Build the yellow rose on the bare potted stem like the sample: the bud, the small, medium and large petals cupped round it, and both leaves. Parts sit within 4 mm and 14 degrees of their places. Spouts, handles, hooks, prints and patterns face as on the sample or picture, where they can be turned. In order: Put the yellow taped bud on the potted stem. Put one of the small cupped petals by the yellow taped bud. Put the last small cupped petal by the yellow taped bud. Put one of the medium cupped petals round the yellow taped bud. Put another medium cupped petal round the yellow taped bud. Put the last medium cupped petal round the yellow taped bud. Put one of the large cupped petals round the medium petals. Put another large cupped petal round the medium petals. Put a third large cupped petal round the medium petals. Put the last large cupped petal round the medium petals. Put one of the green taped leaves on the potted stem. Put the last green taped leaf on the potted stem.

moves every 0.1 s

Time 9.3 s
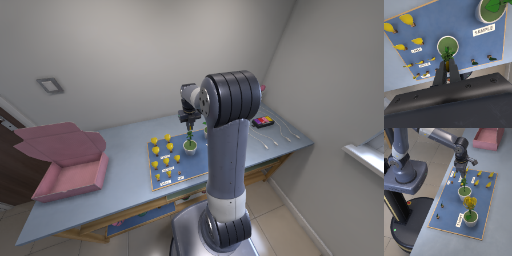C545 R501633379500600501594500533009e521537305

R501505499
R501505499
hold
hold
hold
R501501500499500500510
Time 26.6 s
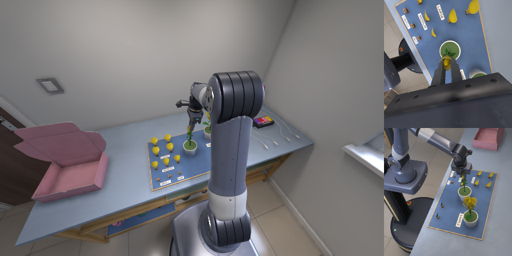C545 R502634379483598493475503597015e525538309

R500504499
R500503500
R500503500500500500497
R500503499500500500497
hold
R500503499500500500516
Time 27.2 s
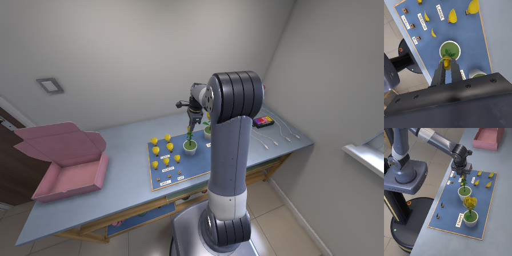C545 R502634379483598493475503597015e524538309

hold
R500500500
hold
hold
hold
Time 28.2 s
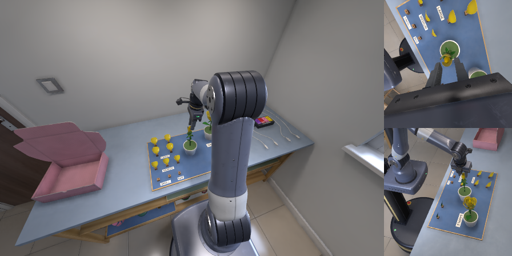C545 R503629379483598493477503597031e525537307

R488474489498512497514
R477484479497521496500
R469499472496529494500
R468516470496532494500
R470529471496534494500
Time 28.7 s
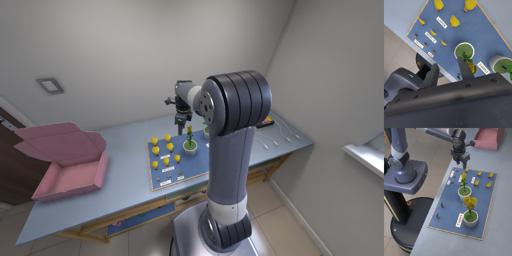C545 R489628367490599494524509597045e522534298

R476538475496534494500
R480545479497534493500
R485549485498534494500
R489551490498533494500
R495552496499531495500
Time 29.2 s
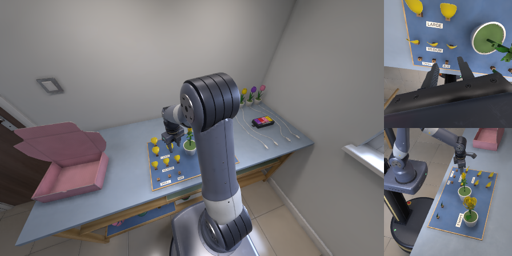C545 R480654358499600493578505563045e512538305

R499553501500530495500
R504545506500524496500
R506536507500518497500
R505527505500511499500
R503520502500505500500
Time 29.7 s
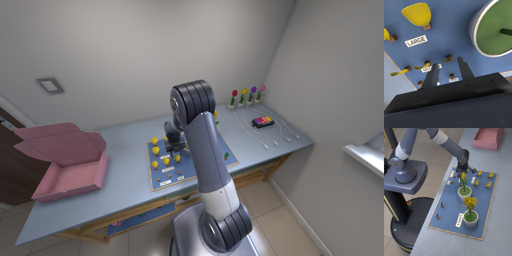C545 R481675360502600492595500532045e504548319

R502511500
R502505499
hold
hold
hold
R500500499500500499497
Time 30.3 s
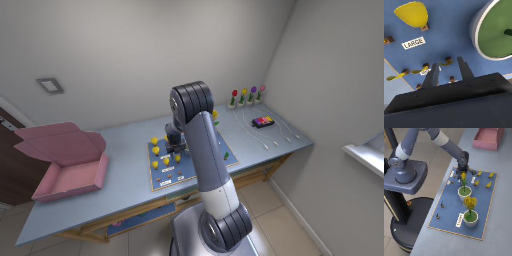C545 R482677360503600492595500532045e504550321

hold
R500500499500500500497
R501500500501500501497
hold
R501500500500500500497
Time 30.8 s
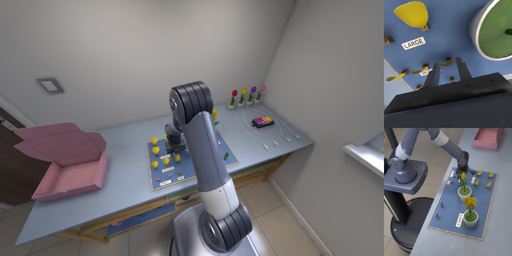C545 R481678360502600493595500532037e503550321

hold
R501499500500500500497
R501498500
R501495500500500500497
R500488500500502499497
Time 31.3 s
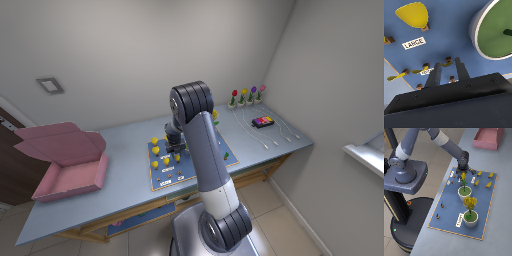C545 R482676360503600492595500531034e504549321

R500482500500506498497
R499475501501515496497
R498470502502525493497
R497466504502531491497
R496462506503534490497
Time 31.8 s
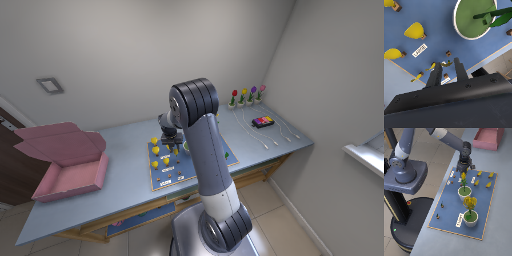C545 R480661362512599492599487491030e505545314

R497461507504535489497
R497461508506535488497
R498463510507535487497
R499464512508535488497
R502465513510535488497
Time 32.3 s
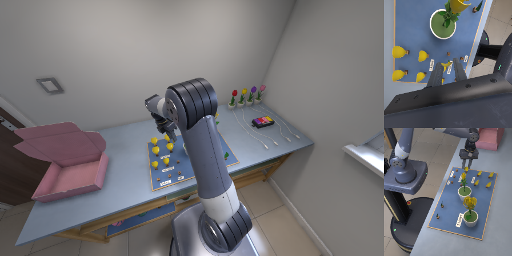C545 R479640368529595492567473431027e504543311

R505468514511534487497
R509471516512534487497
R512474516513533488497
R517480516514532489497
R521487516514529489497
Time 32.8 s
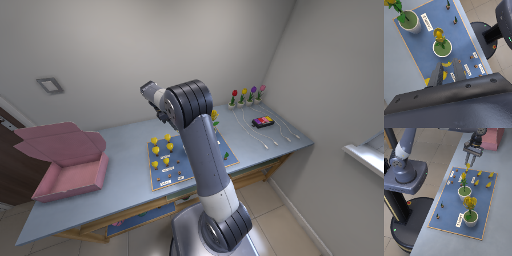C545 R485627377545589491507486401025e502546315

R523494514513525491497
R522501510510519493497
R518507505506511496497
R513510501503504498497
R508507499501501499497
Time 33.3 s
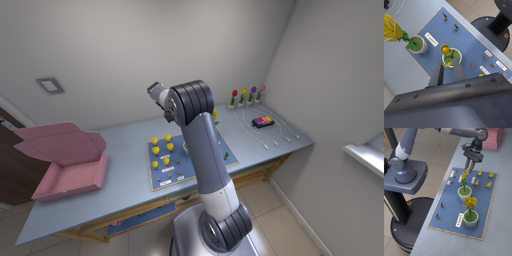C545 R494629381551585490483499402023e503548318

R504503499501500500497
R502501499500500500497
R501500499500500500497
R501500499500500501497
R501499499500500501497
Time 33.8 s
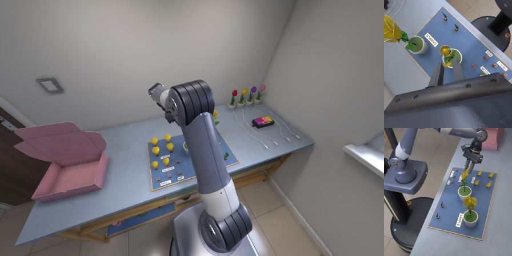C545 R494630380551585490482499402022e504547318

R501499499500500500497
R501500499500500500497
R501500499500501500497
R502500499499501500497
R502500499499502500497
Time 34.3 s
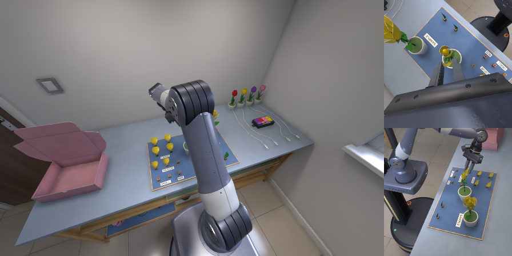C545 R494630380551585489481498402022e504548318

R502501499499502501497
R503501498499502501497
R503502498499501500497
R503503499500501500497
R503503499500500500497
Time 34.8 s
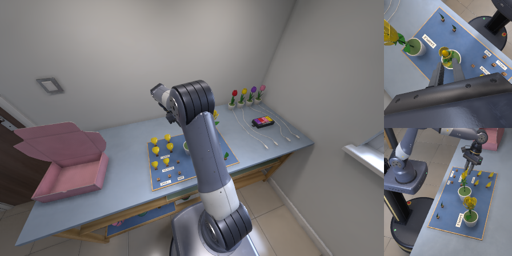C545 R495631380550585486478497402022e504548319

R504504498500500500497
R504505498500500500497
R504505499500500500497
R504505499500500500497
R504504499500500500497
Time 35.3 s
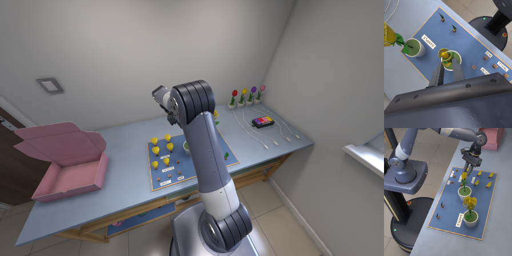C545 R497634380550585486478497402022e504548320

R503503499500500500497
R502502500500500500497
R502501500500500500497
R502501500500500500497
hold
R501501499500500501519
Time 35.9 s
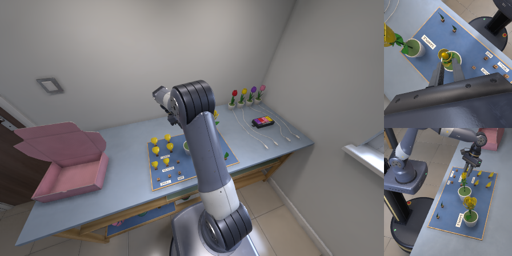C545 R497634380551585486478497402021e504548320

hold
R501499500
hold
hold
hold
R500498499
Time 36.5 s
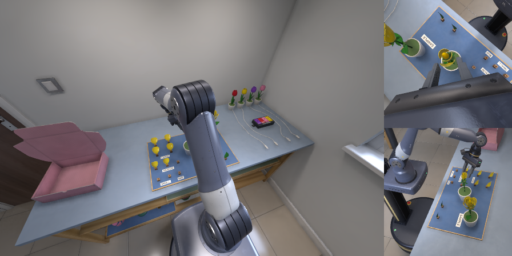C545 R497634380550586486478497402040e505548320

R498496500
R494490500500498500500
R489486500498496502505
R481488496494488505500
R475493491490479509500
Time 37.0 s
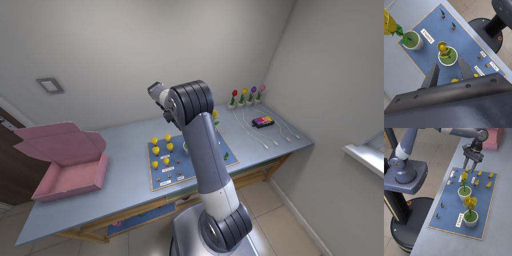C545 R490629379547587487492490401045e503548318

R473501486488473511500
R474509483486469513500
R475517481486466514500
R477523481488465514500
R479527481489465513500
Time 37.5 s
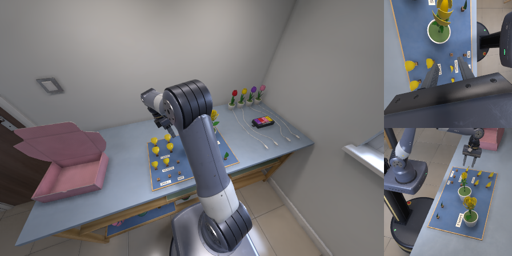C545 R476637370532594489554473420045e501546314

R482530481490465513500
R484534482491465513500
R486535483493465513500
R488537483494464513500
R490537484495465512500
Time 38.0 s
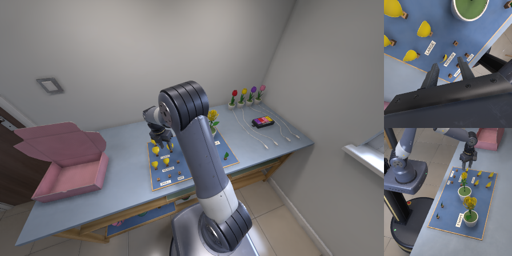C545 R468657360516598491595483476045e499546313

R492536486497466511500
R494535488498467511500
R496530491499471509500
R498524494499477507500
R499519496499485504500
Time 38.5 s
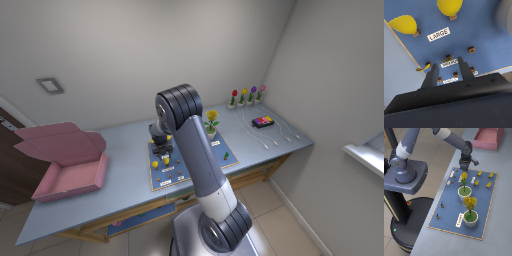C545 R465674355504600492596499528045e496549316

R501514498500493502500
R501510499
R501504499
R501501499500500500500
hold
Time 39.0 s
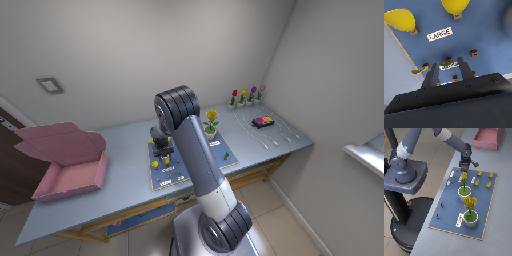C545 R465677355503600492595500532045e495551318

hold
hold
R501500500500500500497
R501500500500500500497
R501500499500500500497
R500500499
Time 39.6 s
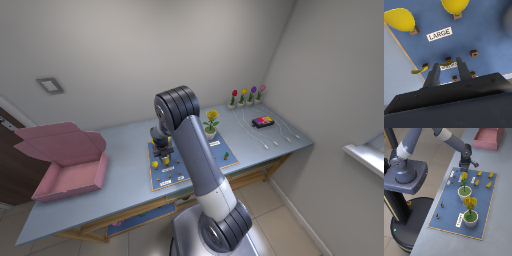C545 R465678355503600492595499532039e495552318

R500500500500500500497
hold
R501499500500500501497
hold
R501498500501500500497
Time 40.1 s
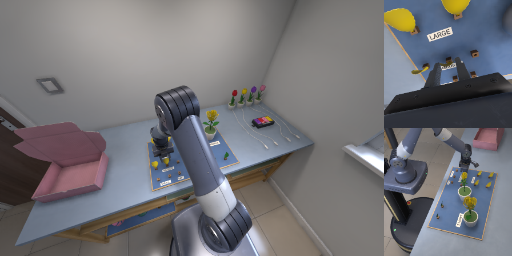C545 R465678355503600492595500532035e495552318

R501494500501500500497
R501486500500499500497
R502478501499495501497
R504469505498486503497
R507462509497477505497
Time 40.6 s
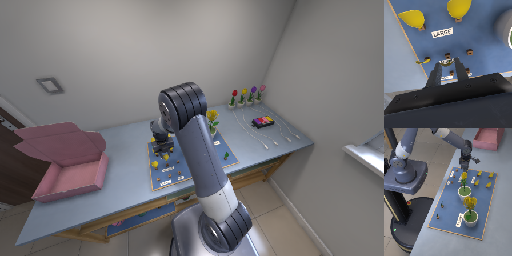C545 R466667356501600491589503546031e499547315

R511457513497470507497
R513457516497468509497
R515456519497466510497
R517457521497466510497
R519458522498467511497
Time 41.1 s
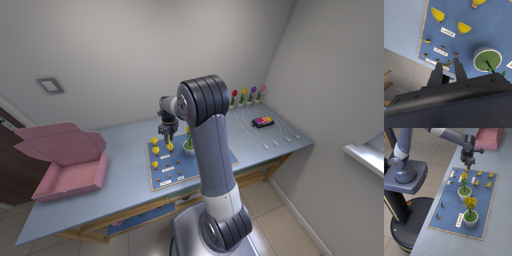C545 R473643367491598483545520587028e510542311

R520459523498467512497
R523459525499468512497
R525462526500469513497
R528465526500469514497
R531469526500469515497
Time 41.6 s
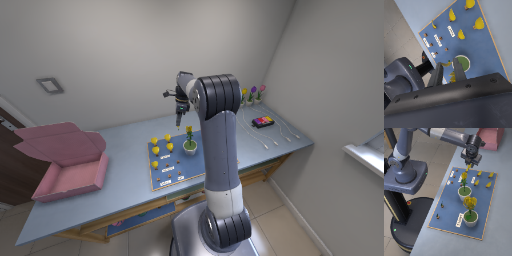C545 R486622381479594472483525595025e518543317

R534475524501469516497
R537483521502469517497
R538497514503470518497
R535510505504473517497
R526520496504479513497
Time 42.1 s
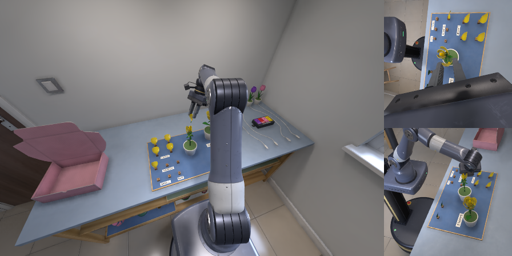C545 R505620388468587462431506572024e527549327

R515526490503485509497
R505524489502492505497
R499517491501497501497
R497509495500499500497
R498505497500500500497
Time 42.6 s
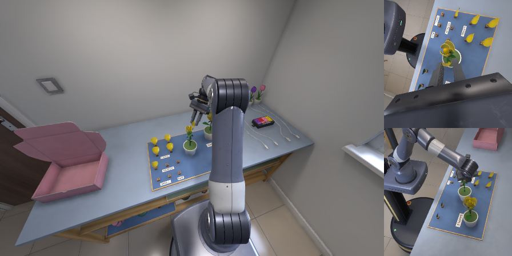C545 R507629385466585460424500564023e529550328

R500501498500500500497
R500499499500500500497
R500499499500500500497
R500500499500500500497
R501499499500500500497
R501499499500500500497
R501499499500500500497
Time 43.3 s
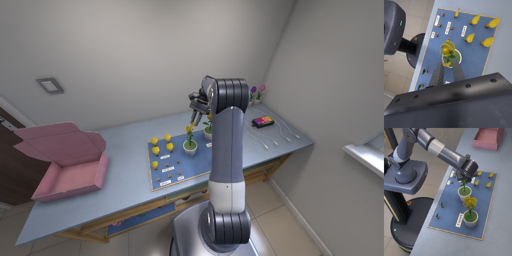C545 R506629384466585460424500564022e529550328

R500499498500500500497
R500499499500500500497
R501499499500500500497
R501500499500500500497
R500500499500500500497
R500500499500501499497
R500500498500502499497
R499501497499502499497
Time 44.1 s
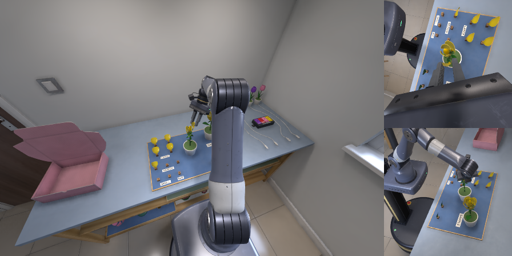C545 R506630384467585460424501566022e529549328

R498503497499502499497
R498504497499501499497
R499503497500500499497
R499504498500500500497
R498504497500500500497
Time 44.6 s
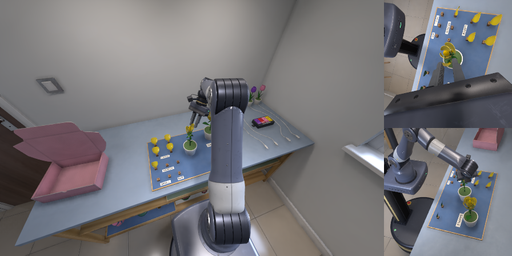C545 R505632383467585460426503567022e528550328

R498505497500500500497
R498505496
R499505497500500500497
R499504497500500500497
R500503498500500500497
